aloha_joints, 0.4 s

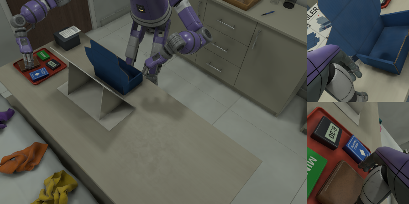R joints 74 55 -37 50 97 -63 -85, 583 -474 39, 22 -15 -97, 57 82 0, 96, tips 15 -11 123, 21 104 125, 4 104 125, -13 105 121. L joints 52 50 -8 108 77 -87 -29, 482 262 137, 1 0 -100, -58 81 0, 32, tips 15 -23 124, 21 -70 125, 4 -71 125, -13 -71 122. Torso joints 417. Base. Camera 1415 625 1121, -60 -22 -77, -38 92 3
[0.916, 0.866, -0.143, 1.880, 1.350, -1.512, -0.501, 0.33, 0.015, -0.023, 0.124, 0.021, -0.070, 0.125, 0.004, -0.071, 0.125, -0.013, -0.071, 0.122, 1.292, 0.962, -0.650, 0.871, 1.693, -1.107, -1.490, 1.00, 0.015, -0.011, 0.123, 0.021, 0.104, 0.125, 0.004, 0.104, 0.125, -0.013, 0.105, 0.121, 0.417, 0.000, 0.000, 0.000]

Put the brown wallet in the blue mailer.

[0.916, 0.866, -0.143, 1.880, 1.350, -1.512, -0.501, 0.34, 0.015, -0.023, 0.124, 0.020, -0.070, 0.125, 0.004, -0.071, 0.125, -0.013, -0.071, 0.122, 1.280, 0.927, -0.643, 0.810, 1.695, -1.089, -1.537, 1.00, 0.015, -0.011, 0.123, 0.021, 0.104, 0.125, 0.004, 0.104, 0.125, -0.013, 0.105, 0.121, 0.417, 0.000, 0.000, 0.000]
